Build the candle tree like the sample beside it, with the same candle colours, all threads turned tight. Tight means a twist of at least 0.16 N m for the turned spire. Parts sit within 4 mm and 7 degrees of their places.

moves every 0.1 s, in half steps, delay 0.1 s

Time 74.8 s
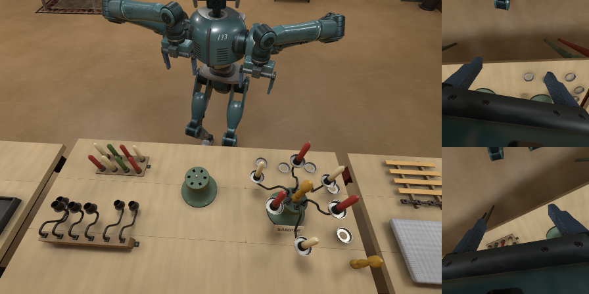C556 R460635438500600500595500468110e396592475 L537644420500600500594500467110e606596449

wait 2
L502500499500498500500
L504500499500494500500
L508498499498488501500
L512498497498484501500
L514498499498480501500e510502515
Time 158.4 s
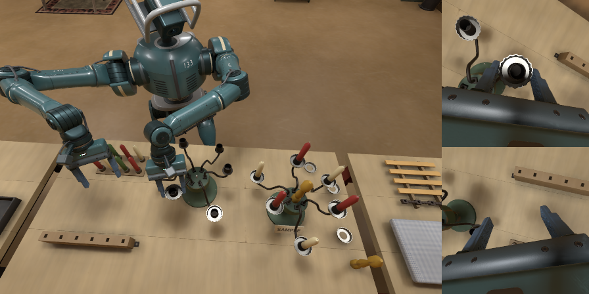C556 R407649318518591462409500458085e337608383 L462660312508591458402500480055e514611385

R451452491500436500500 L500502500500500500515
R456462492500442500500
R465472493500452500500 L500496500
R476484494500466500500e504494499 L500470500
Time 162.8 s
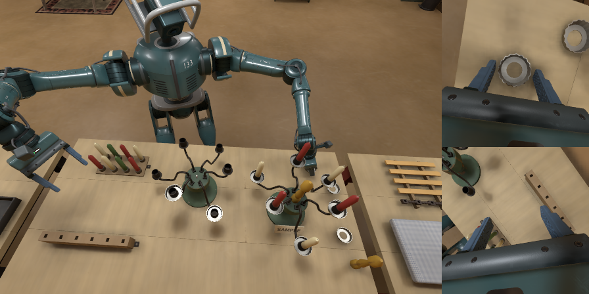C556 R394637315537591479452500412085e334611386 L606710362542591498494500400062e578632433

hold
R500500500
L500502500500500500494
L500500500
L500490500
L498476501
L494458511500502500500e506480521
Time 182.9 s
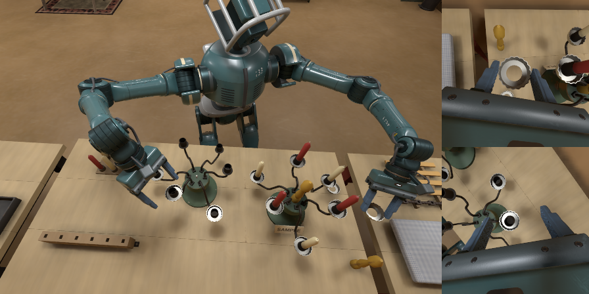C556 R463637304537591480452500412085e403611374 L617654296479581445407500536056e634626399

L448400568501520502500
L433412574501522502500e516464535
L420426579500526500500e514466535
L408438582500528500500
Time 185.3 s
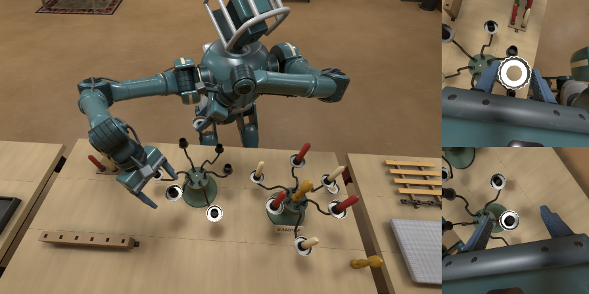C556 R463637304537591480452500412085e403611374 L480634363442581503505500600056e587604377

L485580484
L497560493500500500500
L501532497
L501510497
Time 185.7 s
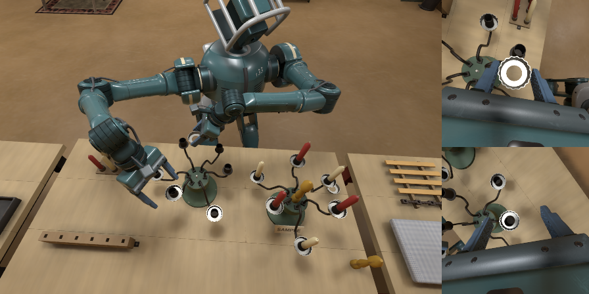C556 R463637304537591480452500412085e403611374 L477649361442581504506500600056e583613373

L501500497500500500500
L502500499
L496500501
L475500503
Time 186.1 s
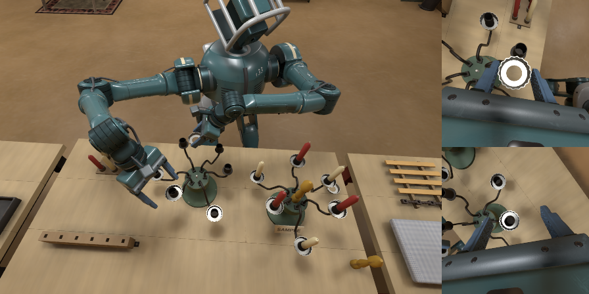C556 R463637304537591480452500412085e403611374 L477650361441581504506500600056e583613373

L454500508
L444504510
L448506510
L465508505
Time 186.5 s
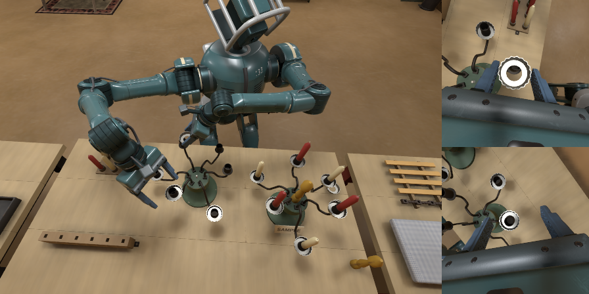C556 R463637304537591480452500412085e403611374 L468651362442581504506500600056e575613373

L484510502
L496516500
L500520500
L500514500
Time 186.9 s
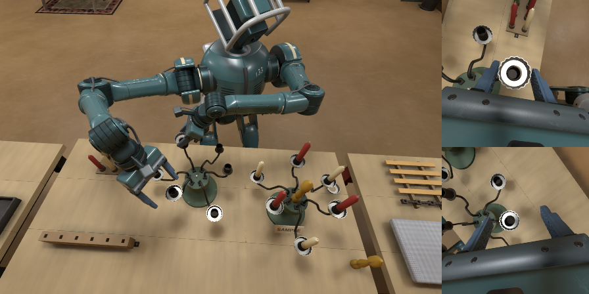C556 R463637304537591480452500412085e403611374 L464653363441581504506500600056e571614372

hold
hold
L501500502
hold
L502504499
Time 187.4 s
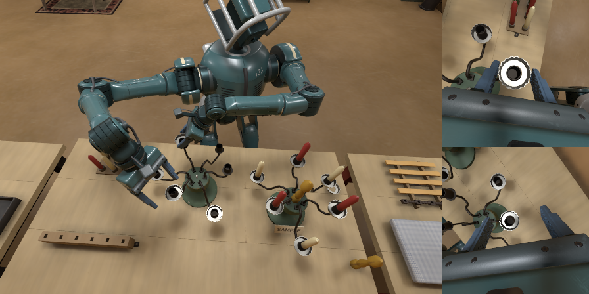C556 R463637304537591480452500412085e403611374 L464655363441581504506500600056e571615372

L501516497
L501530497
L499526498
L500514500
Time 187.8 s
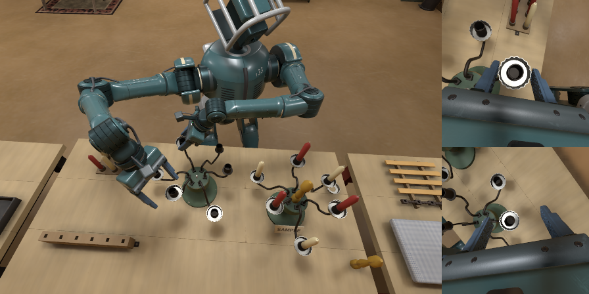C556 R463637304537591480452500412085e403611374 L464659363441581504506500600056e571616372

L500506500
L500504500500500500514
hold
hold
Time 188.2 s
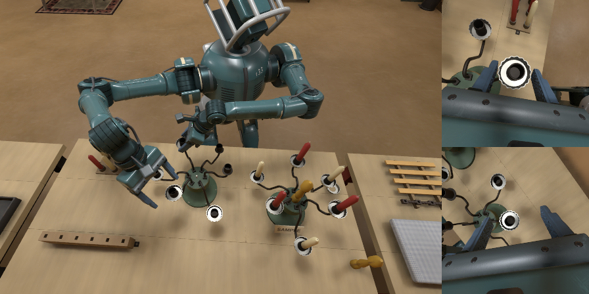C556 R463637304537591480452500412085e403611374 L464660362441581504506500600069e571617372

hold
L500494500
L500470500
L503442501
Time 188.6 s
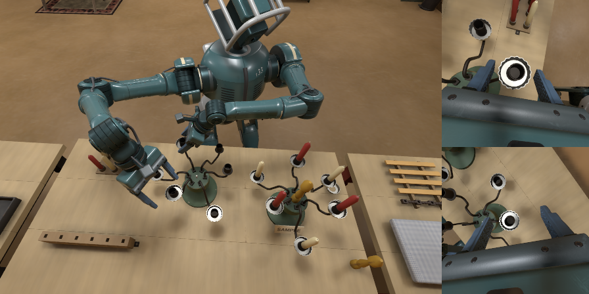C556 R463637304537591480452500412085e403611374 L464659362441581504506500600070e571617372

L508422510
L518414519500498500515
L548414528499494498500
L581424536501490497500
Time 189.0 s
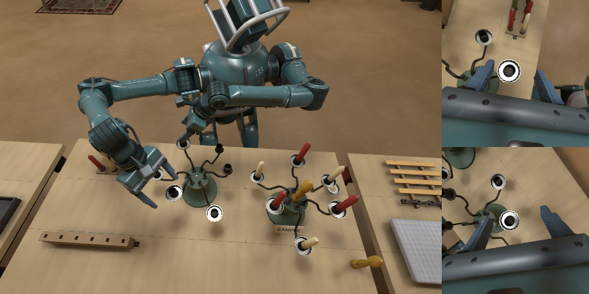C556 R463637304537591480452500412085e403611374 L467642365441581503505500600076e573610374

L607440531501488497500
L620456519501486497500e608470534
L626468508500484496500
L630474502502484495500
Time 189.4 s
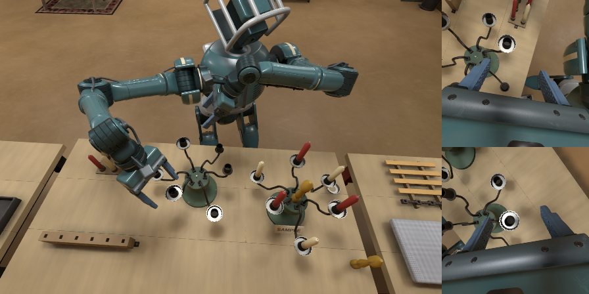C556 R463637304537591480452500412085e403611374 L494629370444582496493501600085e598600382

L631480495502484495500
L631484489502482495500
L631488482502482495500
L631490478502482495500
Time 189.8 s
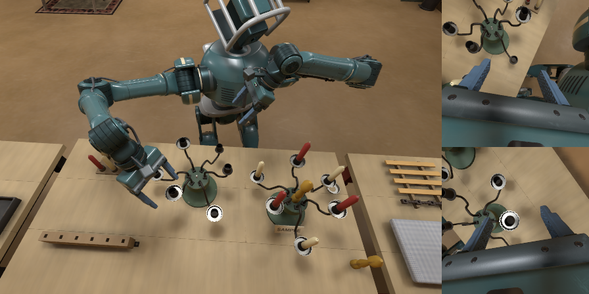C556 R463637304537591480452500412085e403611374 L518625369446584490482500598085e615602390

L633492473502482495500
L634494470502482495500e567522566
L631498467502482495500
L630500463501482493500
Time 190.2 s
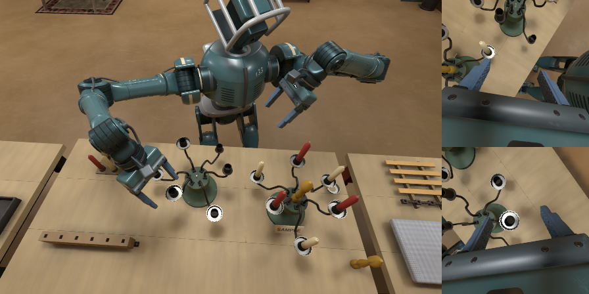C556 R463637304537591480452500412085e403611374 L546623363451585484469500595085e632607403

L630504459502482495500
L629508455502482495500
L627514451504482494500
L624516448504482494500
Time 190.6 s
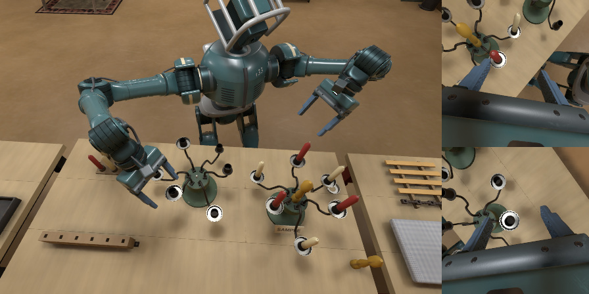C556 R463637304537591479452500412085e403611374 L577624353457588479456500590085e642614415

L620524446502480495500e512512519
L619530442502480495500
L611542438502482495500
L601554436502484495500
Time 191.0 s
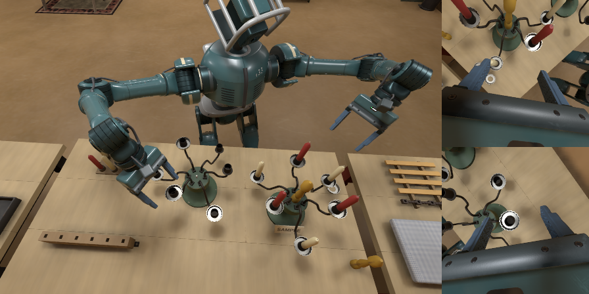C556 R463637304537591479452500412085e403611374 L599629342461589476445499584085e643616417

L592570433500486496500
L579586434500488496500
L561602441501490497500
L544612448501492497500
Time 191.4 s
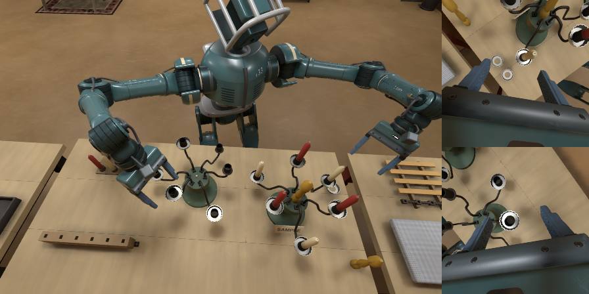C556 R463637304537591479452500412085e403611374 L619647327466590473437499577085e643623413

L530622456501494497500
L517628463499496498500e496540484
L509630475499498498500
L506628483499498498500
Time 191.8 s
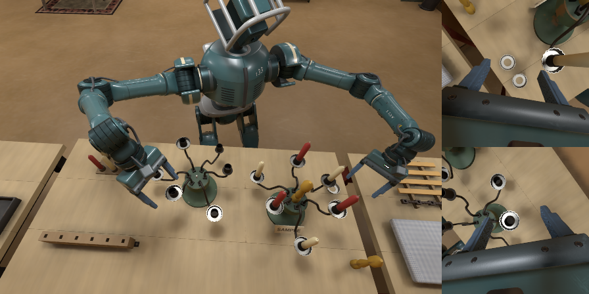C556 R463637304537591479452500412085e403611374 L623670320467590473434499575085e642630410

L502624488
L499612492
L500590496
L499568498
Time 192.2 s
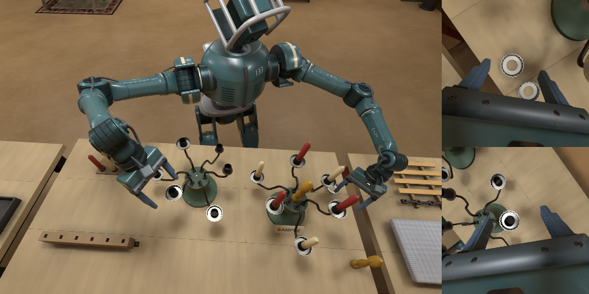C556 R463637304537591480452500412085e403611374 L624696317468591472434499575085e640640408

L500536500
L500512500
hold
hold
L497514497
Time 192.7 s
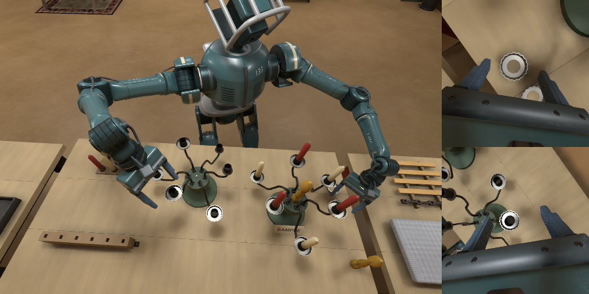C556 R463637304537591479452500412085e403611374 L624703317468591472434500575085e639644407

L493528494500500500495
L493534494
L497530497499500498467
L499520498
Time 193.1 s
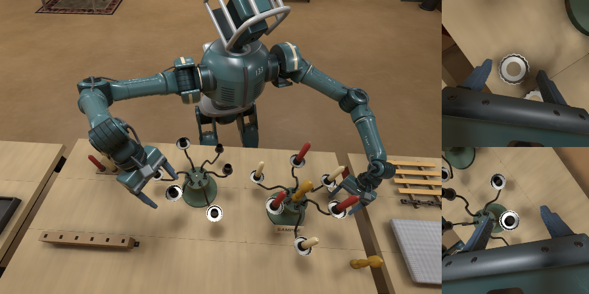C556 R463637304537591480452500412085e403611374 L623707316468591472434500575080e638646406

L500512500500500500500
hold
hold
hold
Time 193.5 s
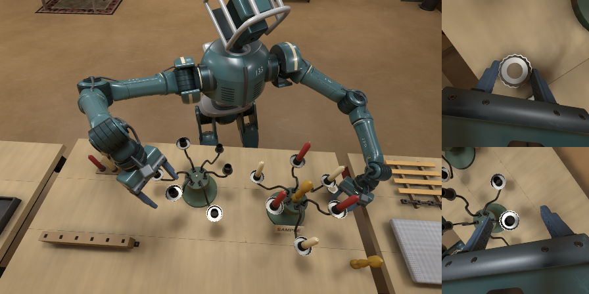C556 R463637304537591479452500412085e403611374 L622710316468591472434500575054e638648406

L500490500500500500494
L500474500
L500444500
L500420500
L499394498
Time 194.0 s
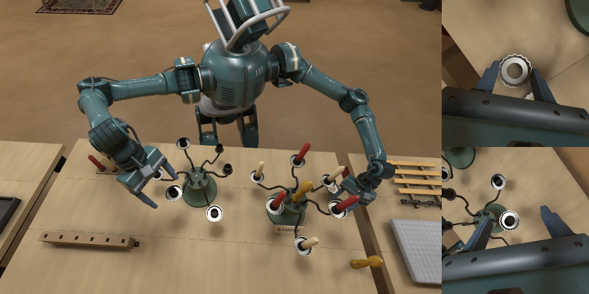C556 R463637304537591480452500412085e403611374 L623704316468591472434500575054e639645406

L497380499
L496370500
L492374501e495444493
L486374501501502502500e493442492
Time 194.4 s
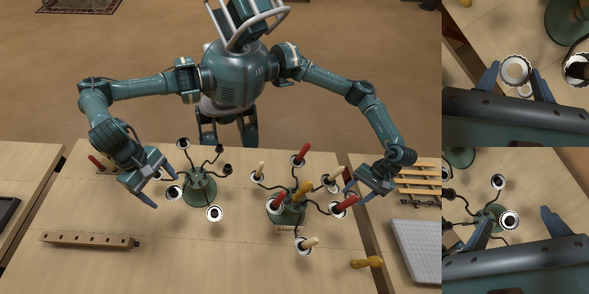C556 R463637304537591480452500412085e403611374 L622680316469591472434501575054e640635407

L480374504501504502500
L467376504
L454384508500506500500
L434398511500510500500
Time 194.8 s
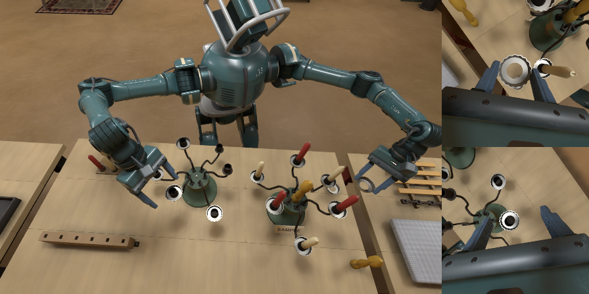C556 R463637304537591479452500412085e403611374 L618652317468591473435500576054e638623404

L413410513500514500500
L395432518500516500500
L385454520500516500500
L379474520501516502500
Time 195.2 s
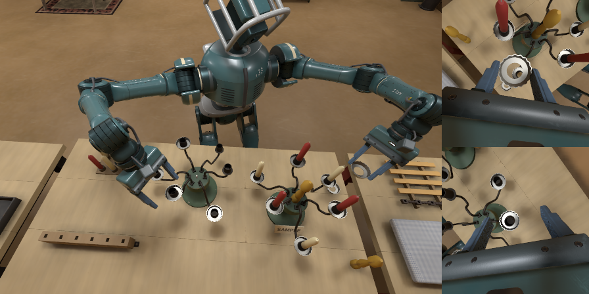C556 R463637304537591480452500412085e403611374 L600633320466591476443500582054e633615401

L373484523501518502500e474482478
L373494523501520502500
L373502523500518500500
L375510522498518501500
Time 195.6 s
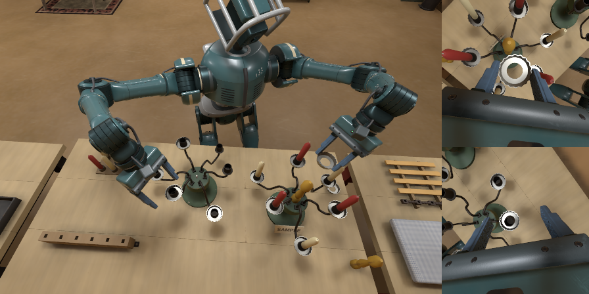C556 R463637304537591479452500412085e403611374 L570630326463591481455500590054e625611394

L375514522499518503500
L376520524501518502500
L374526524500518500500
L378532523500518500500
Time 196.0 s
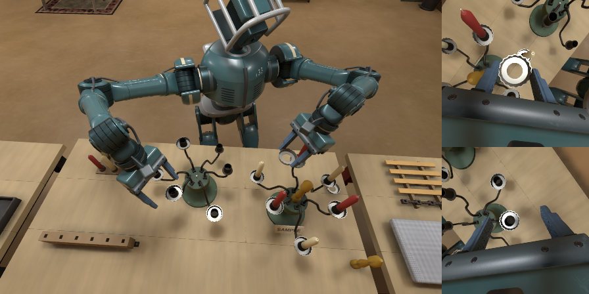C556 R463637304537591480452500412085e403611374 L547632331460591486466500594054e618611388

L383540521500518500500e441502465
L407550516501514502500
L434558511501510502500
L468554506
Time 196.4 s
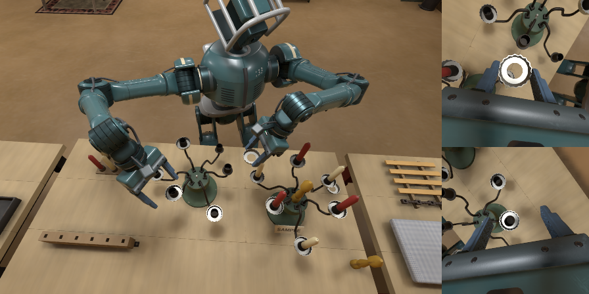C556 R463637304537591480452500412085e403611374 L522641335459591491478500598054e606611380

L488542503
L498524501498500501500
hold
hold
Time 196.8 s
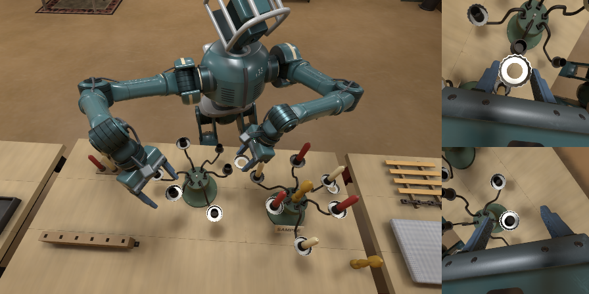C556 R463637304537591480452500412085e403611374 L518650336458591492480500598054e604616378

hold
L479500496
L456500492
L447502491
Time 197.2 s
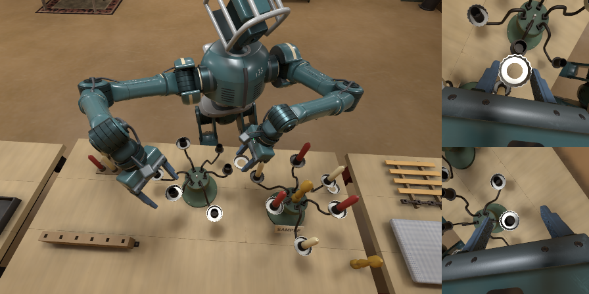C556 R463637304537591479452500412085e403611374 L515650336458590492480500598054e600615377

L454504493
L470508495
L486512497
L496516500
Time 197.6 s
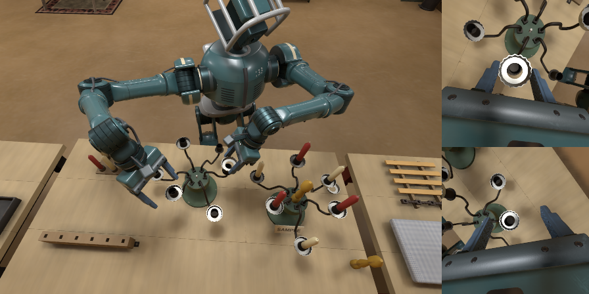C556 R463637304537591480452500412085e403611374 L507651334458591492480500598054e595615375

L498520501
L500514500
hold
hold
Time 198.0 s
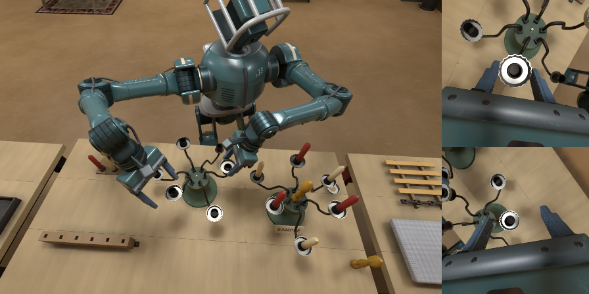C556 R463637304537591480452500412085e403611374 L506655334458590492480500598054e595617375

hold
L498516501
L498530501
L498528501
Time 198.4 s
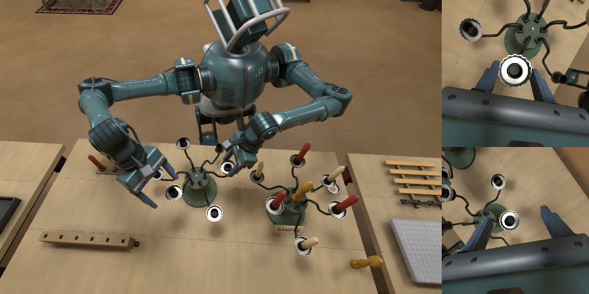C556 R463637304537591479452500412085e403611374 L506657334458591492480500598054e595618374

L500516500
hold
L500502500500500500516
hold
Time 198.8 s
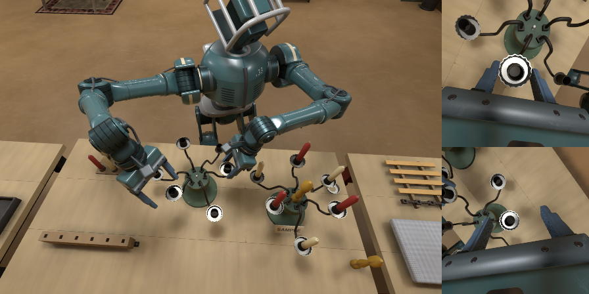C556 R463637304537591479452500412085e403611374 L506660334458590492480500598054e595620374

hold
hold
L500494500
L500470500
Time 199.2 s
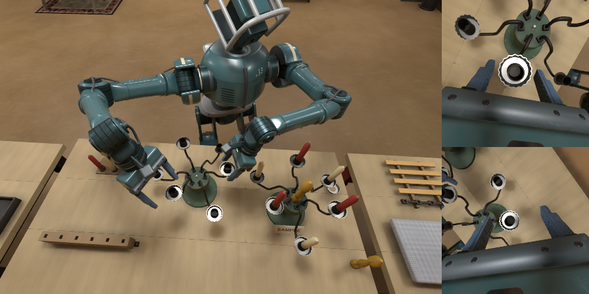C556 R463637304537591480452500412085e403611374 L506660334458590492480500598070e595620374

L500446506
L505446535500498500500
L513462570500496500515
L530478598500494500500
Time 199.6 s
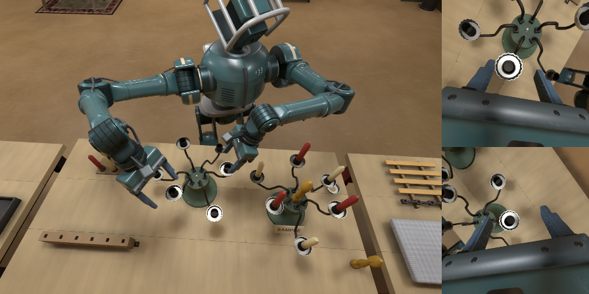C556 R463637304537591480452500412085e403611374 L507651339458591491479500598070e596615375

L548490610500490500500
L567500609502486499500e587478551
L582506603502484499500
L595510591502482499500
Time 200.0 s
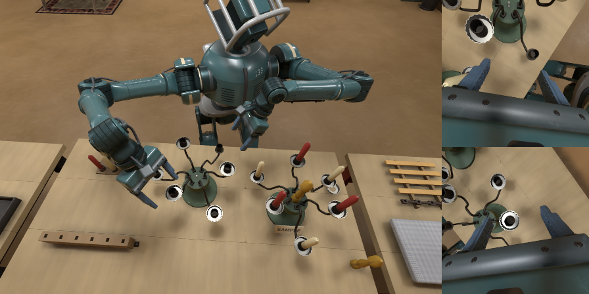C556 R463637304537591480452500412085e403611374 L521649365460591486469501595085e616609387

L603514580503480501500
L613518567503478501500
L621522555502478499500
L627524538501476497500e588540629
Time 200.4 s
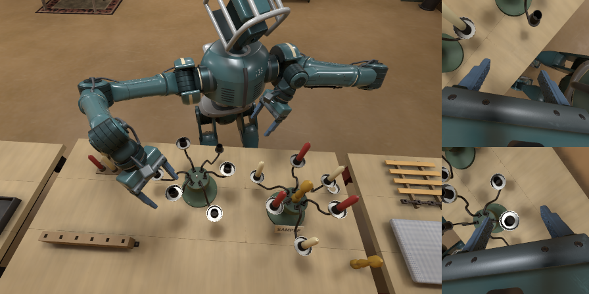C556 R463637304537591480452500412085e403611374 L541652378461590481457500590085e633612401

L631526525502476499500e575548645
L632528512502476499500e557550647
L636532500502474499500
L634534485501476497500
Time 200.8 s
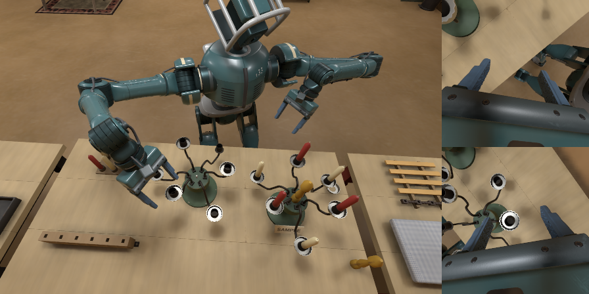C556 R463637304537591480452500412085e403611374 L569657382465590475441500581085e649622431

L629536472501476497500
L625538457501476497500
L620540446501478497500
L611544434499480498500
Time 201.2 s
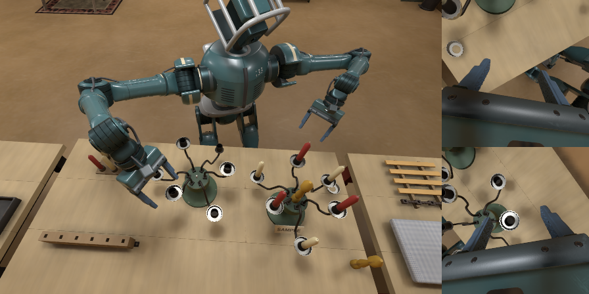C556 R463637304537591479452500412085e403611374 L595665375470591470428500570085e651630453

L603548424500482500500
L591554414500484500500
L579562406499486498500
Re500500500 L563572404499488498500e498506430
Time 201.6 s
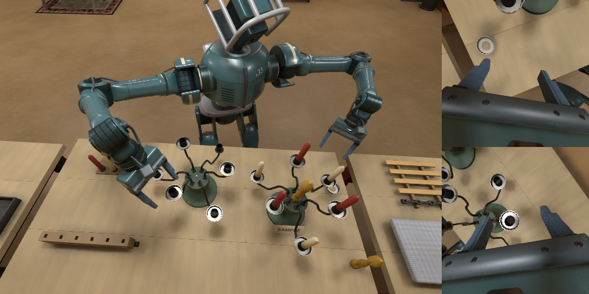C556 R463637304537591479452500412085e403611374 L615675358474590466420499560085e652633450

L549582407499492498500
L532588423499494498500
L517592446
L508578467
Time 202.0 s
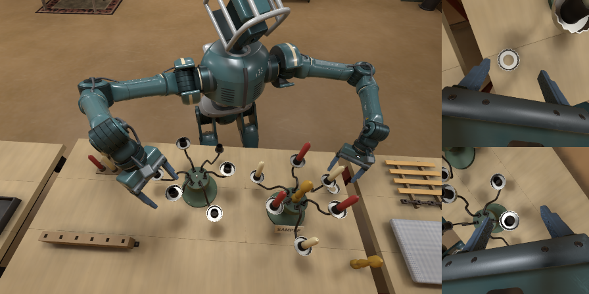C556 R463637304537591479452500412085e403611374 L624692341476591465417499555085e651635435

L502556484
L500530494499500498500
hold
L500502500
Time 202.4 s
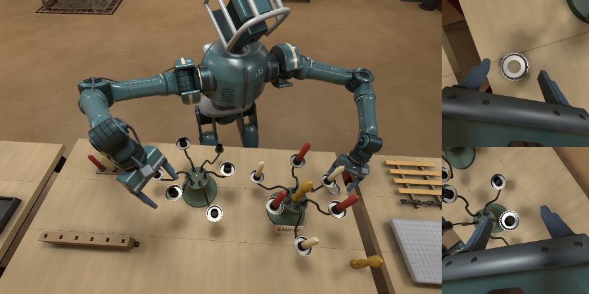C556 R463637304537591479452500412085e403611374 L625702338476591465417500555085e649639430

hold
L500502500
L497514497
L493530494500500500495
L493536494
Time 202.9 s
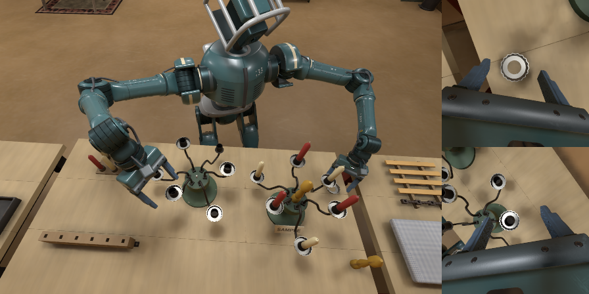C556 R463637304537591480452500412085e403611374 L624706337477591465417500555082e649640429

L499530496500500500467
L500520500
L500512500
hold
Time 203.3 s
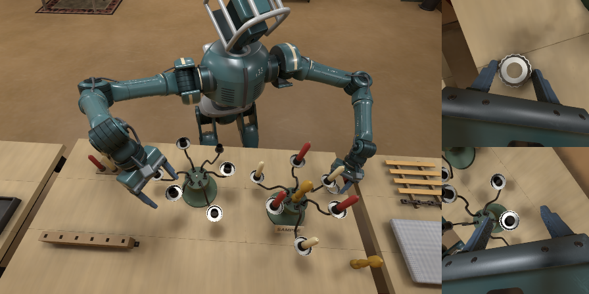C556 R463637304537591480452500412085e403611374 L624710337476591465417500555058e649642428

L500502500
hold
L500502500500500500492
L500500500
L500490500
L500478504
L493472526500502500500
